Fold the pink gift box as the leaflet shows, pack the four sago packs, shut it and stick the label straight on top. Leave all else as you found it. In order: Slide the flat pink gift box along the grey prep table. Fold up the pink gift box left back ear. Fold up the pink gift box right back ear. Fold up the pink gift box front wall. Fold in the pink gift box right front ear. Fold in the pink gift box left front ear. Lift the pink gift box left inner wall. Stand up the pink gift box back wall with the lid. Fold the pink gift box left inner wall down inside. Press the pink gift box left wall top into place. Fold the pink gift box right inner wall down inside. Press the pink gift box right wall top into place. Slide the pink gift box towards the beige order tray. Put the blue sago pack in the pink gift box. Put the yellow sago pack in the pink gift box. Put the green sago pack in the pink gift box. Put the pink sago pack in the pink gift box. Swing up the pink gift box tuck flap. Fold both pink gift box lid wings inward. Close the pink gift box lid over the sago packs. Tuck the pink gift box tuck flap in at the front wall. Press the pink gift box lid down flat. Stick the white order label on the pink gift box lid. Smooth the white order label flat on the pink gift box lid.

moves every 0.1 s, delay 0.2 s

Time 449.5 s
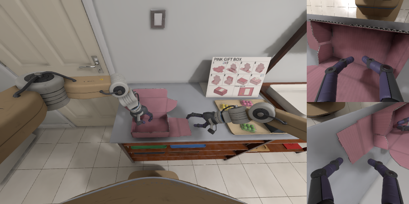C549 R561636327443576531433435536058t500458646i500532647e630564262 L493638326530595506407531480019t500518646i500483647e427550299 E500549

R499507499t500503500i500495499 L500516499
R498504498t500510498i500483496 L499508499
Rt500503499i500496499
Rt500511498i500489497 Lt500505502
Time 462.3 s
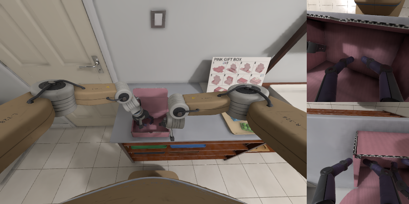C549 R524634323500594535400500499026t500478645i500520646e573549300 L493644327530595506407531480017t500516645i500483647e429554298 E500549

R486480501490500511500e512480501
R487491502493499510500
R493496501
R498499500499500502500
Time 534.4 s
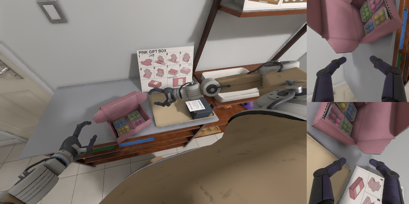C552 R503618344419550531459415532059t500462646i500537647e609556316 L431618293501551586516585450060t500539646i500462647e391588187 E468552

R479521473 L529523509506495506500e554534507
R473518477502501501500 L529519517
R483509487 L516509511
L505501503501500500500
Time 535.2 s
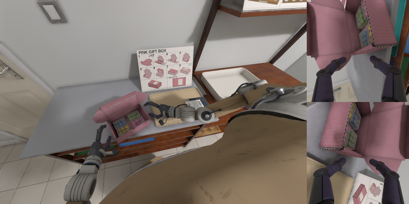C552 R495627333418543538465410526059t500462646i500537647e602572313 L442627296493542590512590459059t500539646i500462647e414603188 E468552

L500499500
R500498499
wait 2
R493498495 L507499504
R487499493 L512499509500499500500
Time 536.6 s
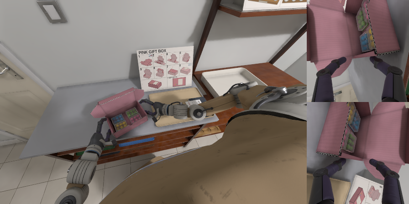C552 R487627339420543541466410527059t500462646i500537647e595576316 L439628308494543590510590458059t500538646i500462647e410601197 E468552

R499498508 L487499504501501499500t500499500
R511496510500501501500 L484497493
R523486514 L476486485e475486485
R527475518500501500500t500498500i500502500 L471474483500499499500t500502500i500498500
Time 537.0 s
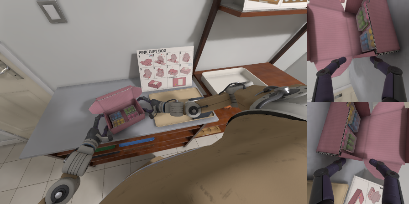C552 R486627344420543542467410528059t500462647i500537647e595575317 L432627310497543590510590458059t500538646i500462647e405598196 E468552

R517468523499505498500 L471467494498495500500
R504465526498510496500t500497499i500504500e500478512 L474465507496490500500t500504500i500496500
R492465528497514495500e486483518 L477464519495486500500i500497500
R485464528497516494500t500496500i500504500 L480464526494484500500t500504500i500496500
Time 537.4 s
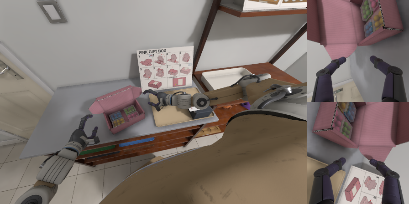C552 R494616352423545546467411531062t500460647i500539647e601564320 L421617308492545589512589457062t500540646i500461647e396592196 E468552

R482465527497516493500t500497500 L482465528493484500500
R484466525497515494500 L484467525493485500500
R491477516499510496500 L491478514496490500500
L498491503
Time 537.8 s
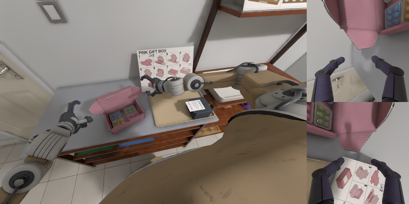C552 R488602365440553560468415542070t500456646i500542647e587558329 L412602318472552581523585453070t500544646i500457647e402591215 E468552

R500497498500501499500 L500497498
hold
hold
hold
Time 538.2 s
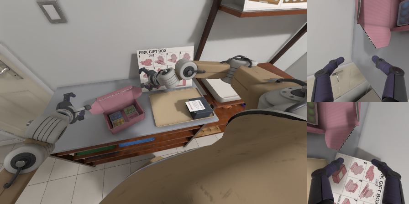C552 R487598368445554563468416544070t500456646i500543647e584557331 L410599321468554578526584452070t500544646i500457647e402590218 E468552

hold
R500499498
L501499498
R500499498
hold
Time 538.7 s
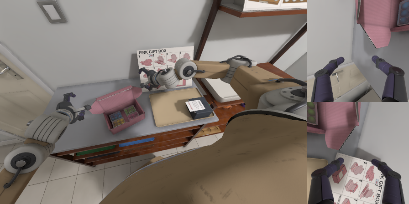C552 R487599368445554563468416544070t500456646i500543647e584557330 L410599321468554578526584452070t500544646i500457647e402590218 E468552

hold
Le498498502
Le493493504
Le490490506
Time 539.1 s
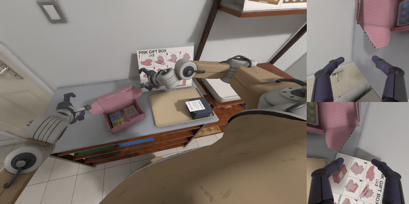C552 R487599368445554563468416544070t500456646i500543647e584557330 L410599321468554578526584452070t500544646i500457647e401589218 E468552

Le491488508
Le491486509
Le491483510
Le492482511
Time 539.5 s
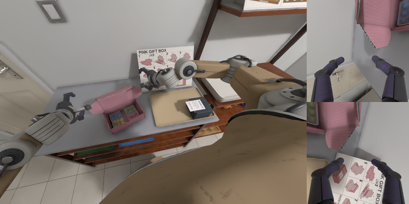C552 R487598368445554563468416544070t500456646i500543647e584557331 L410598321467554578525584453070t500544646i500457647e395583221 E468552

Le491478513
Le490473515
L500499499e490469516
Le491466516
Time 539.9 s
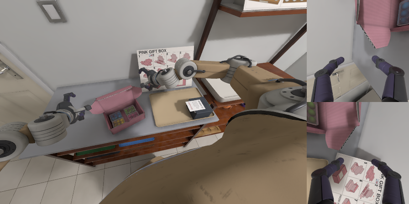C552 R487598368445554563468416544070t500456646i500543647e584557331 L410598321467553578525584453070t500544646i500457647e390573226 E468552

L499499498e494471513
L499499498e498485507
hold
L500498499499500500500
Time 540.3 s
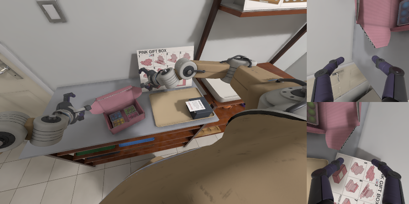C552 R487598368445555563468416544070t500456646i500543647e584557330 L410598320467554578526584453070t500544646i500457647e387562230 E468552

hold
R499498497 L502498499500500500500
R494498490502499503500 L511498500503503501500
R490499482505498505500 L520499501506505502500
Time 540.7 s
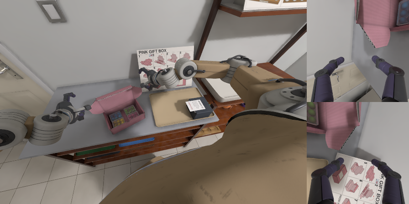C552 R486598367444554563469416544070t500456646i500543647e584557330 L411598321468554578525584452070t500544646i500457647e387562231 E468552

R492499479506499505500 L521499497507504502500
R496499480505500504500 L519499494506502502500
R497500480e497508497 L519499493
R495500480e493506500 L520499494
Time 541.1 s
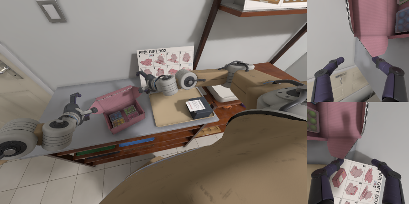C552 R484598360441547566473412538070t500456646i500543647e585563328 L419599321470546583520589458070t500544646i500457647e386557232 E468552

R492499481 L520500497
R490499482 L520500500
R487499483 L519499502
R486499486 L518499504
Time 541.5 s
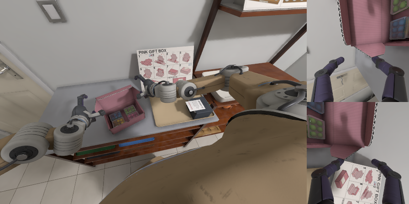C552 R481599352440546566473411538070t500456646i500543647e582565328 L427599320470546584520589458070t500544646i500457647e390563235 E468552

R491499492 L511499503
hold
hold
hold
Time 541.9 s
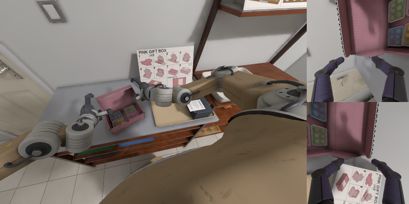C552 R477599349440546566473411538070t500456646i500543647e576566329 L432599321470546584520589458070t500544646i500457647e394565237 E468552

hold
Re496493504
R499499497t500501500e495488506 Lt500499500i500501500
R494498495499498501500 L500498499500501499500
R495499496496496500500e509522487 L500499500498503497500
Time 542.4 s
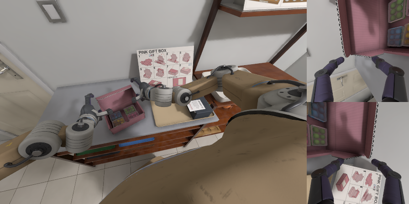C552 R477599349440546566473411537070t500456646i500543647e575563331 L432599321470546584520589459070t500543646i500457647e394565238 E468552

R500500499495496498500e511527484 L500499501496504496500
R505502502495496497500t500502500 L499499500496504496500
R502501501495496498500 L499498500497504496500
R500501501494496498500 L499498501496504496500t500501500
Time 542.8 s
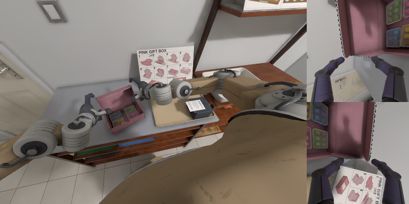C552 R476599349438550561471413541070t500456646i500543647e578571326 L432600322476550583522586454068t500542646i500458647e394570234 E468552

R499501501494496497500 L499499501496504496500e503507499
R499501501494495497500t500501500i500499500e494496504 L499499500497505496500t500499500i500501500
R497501502491492496500 L498499503493508493500
R495502504484487494500t500502500 L497501505488513489500
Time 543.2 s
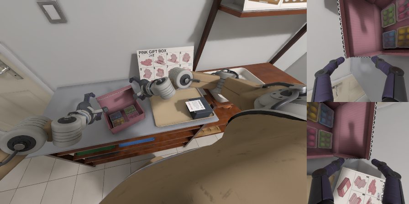C552 R476600350435557551465419546068t500458646i500543647e577569328 L432600323486557581523581447068t500543646i500458647e395573232 E468552

R494502504480483493500t500503500i500496500 L497503505485516486500t500497500i500504500
R495502503479482493500t500505500i500493500 L497503505483517485500t500495500i500507500
R495503502479482493500i500493500 L499503504483517484500i500507500
R494503501478481493500t500505499i500493499 L501503504484517484500t500495499i500507499e501468520
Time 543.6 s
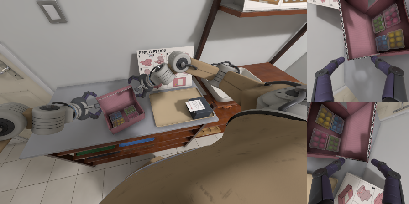C552 R474602351434573518446437555062t500461646i500539647e572561332 L431603325515573567523563426062t500540646i500461647e393567235 E468552

R495501499484486495500t500506499i500493499 L501501503489513488500t500494499i500507499e501470518
R498499498493495498500t500499500i500501500e485488504 L499498500495505494500t500495500
Rt500498501i500503501 Li500503500
Ri500504501
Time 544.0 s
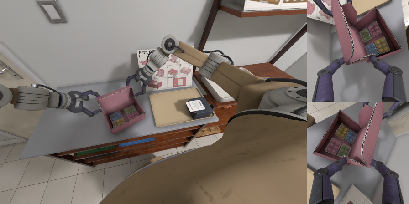C552 R472604350438578488431454556053t500465645i500534646e563554334 L432604326538578549518546413052t500536645i500467646e394557240 E468552

Rt500498501
Ri500501500
hold
R499498497501497499500t500499500i500501500 L502499499500503502500i500500501
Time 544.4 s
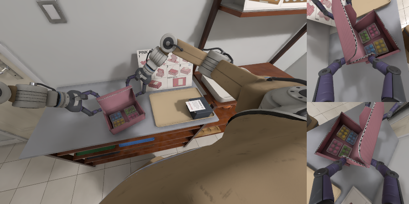C552 R472604351439578488431454556059t500462646i500537647e562554335 L432604326539578549518545413049t500534646i500469646e394557241 E468552

R497498494505488497500e486485503 L505499500500512506500t500500501i500498500
R497500491509481496500t500498500e483479504 L509500499501519510500t500503500i500495500
R499502489512480498500e491486502 L511502495504520511500t500505500i500493500
R503505484515482503500 L513505489509519511500
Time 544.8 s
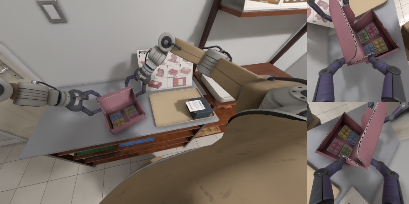C552 R472604349444581484421454541061t500461646i500538647e559549336 L434604326539581543500547411052t500535646i500467646e396553244 E468552

R508509480516486509500 L513510483515514511500t500503500
R511514477518489513500 L514514479520510510500t500502500
R512517478519492514500t500501499 L514517479521508510500i500499500
R510519480520493514500i500497499 L512519481521508512500
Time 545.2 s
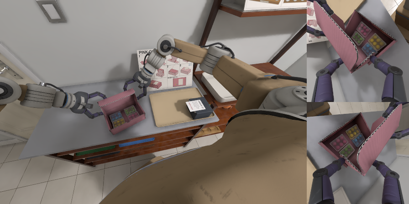C552 R474608341438578491421439509064t500459646i500539647e570554334 L439609320536578551472561426063t500540646i500461647e392561237 E468552

R509522482522493513500t500505499i500492499 L511522483522507513500
R511519488519495510500 L504519484518505511500t500498500i500503500
R521511502511498506500 L487511482510502506500t500494500i500508500
R526501513499502501500t500505500i500493499 L476502483i500508499
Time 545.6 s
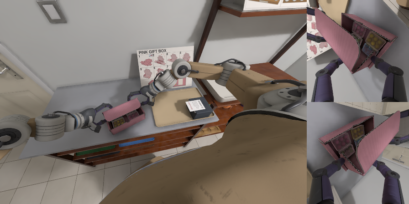C552 R478617335425566506434427481060t500461646i500537646e586564327 L443617314528567569452572450064t500541646i500460647e389575221 E468552

R518494509485509497500t500500501i500502501 L484499489t500501500i500499500
R508489502475515494500t500500501i500502501 Lt500503500
R504487499471516493500 L499499499i500495500
R504486499470517493500t500502500i500499500 Li500497500
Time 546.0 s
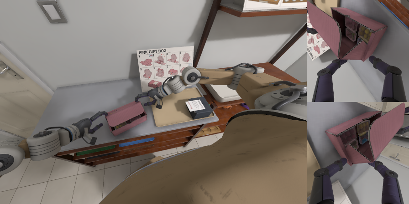C552 R486616339427568504432427495054t500464646i500534646e591561327 L436618310528565571451573452057t500538646i500464646e385575214 E468552

R504487498470517493500
R503487498471517493500i500497499
R504487498471517492500t500505499i500492499e486491508
R504487498471516493500t500501500i500499500e488491507
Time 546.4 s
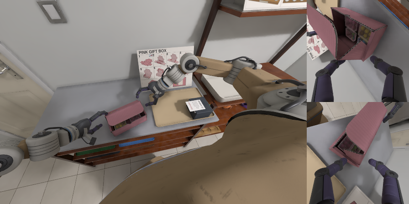C552 R488611338434574490430443544053t500465646i500535647e586557330 L436618309528565571452573452063t500539646i500460646e385575214 E468552

R503488498470517493500t500505499i500495499
R497489494473516494500t500501500i500499500 Li500501500
R480492484482510496500t500504499i500494499
R465495476490505498500t500500501i500500501
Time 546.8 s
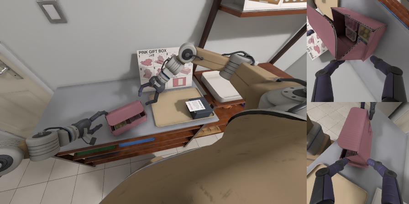C552 R489606337437572472444482581044t500469645i500529646e582555332 L436618309528565571452573452063t500539646i500460646e385575213 E468552

R457497473496503499500t500504500i500495500 Li500502501
R455498472500501500500t500504500i500495500
R456499472t500501500i500501500
R456499471t500500501i500502500 Lt500499500i500502500
